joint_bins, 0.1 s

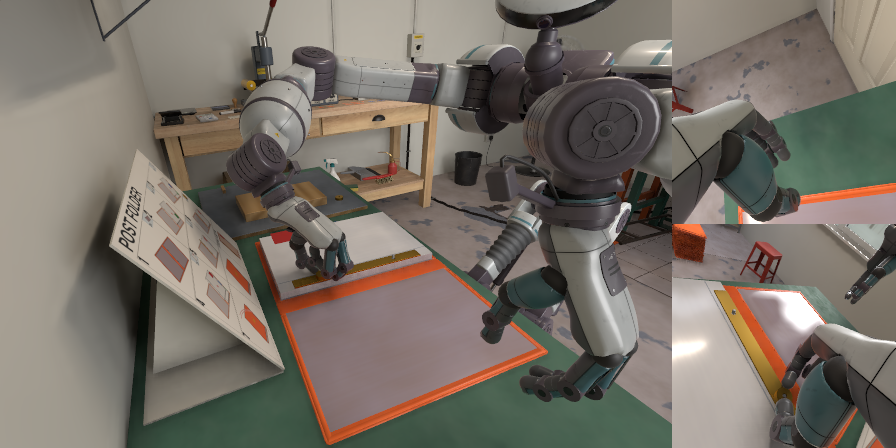R joints 137 31 -113 85 -41 61 103, 754 -29 25, 1 -1 -100, -38 92 -1, 7, tips 24 38 133, 28 75 136, 9 56 79. L joints 132 63 -90 110 85 -101 143, 705 334 109, 10 -43 -90, 7 -90 44, 41, tips 22 -28 153, 30 -88 154, 6 -89 154. Torso joints 287. Base. Camera 1020 471 434, -46 -76 -46, -84 54 -5

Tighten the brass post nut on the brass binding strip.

128 128 128 128 128 128 128 0 128 128 128 128 128 128 128 128 128 128 128 128 128 128 128 128 87 128 128 128 128 128 128 128 128 128 128 128 128 128
